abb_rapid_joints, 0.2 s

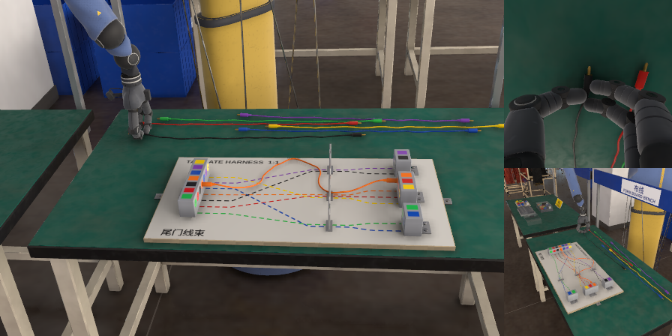R joints 50 96 -129 122 -13 -28 -44, 118 -596 6, 0 0 -100, -72 70 1, 0, tips 0 -14 158, 15 12 160, -15 5 159. Torso joints 940. Base. Camera 1666 -1317 882, -68 51 -52, 62 78 -6
MoveAbsJ [50.1,95.5,-129.3,121.7,-12.5,-27.6,-43.5], vmax, fine, tool0;
g_MoveTo 0.0;
Set_thumb [0.0,-13.6,157.6];
Set_index [15.2,12.0,159.5];
Set_middle [-15.2,4.9,159.3];
Set_torso [939.9];
Set_base [0.0,0.0,0.0];

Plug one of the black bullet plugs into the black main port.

MoveAbsJ [50.2,96.8,-128.4,122.7,-13.7,-27.7,-43.7], vmax, fine, tool0;
Set_thumb [0.0,-9.1,154.8];
Set_index [15.2,6.3,157.2];
Set_middle [-15.2,0.9,156.9];
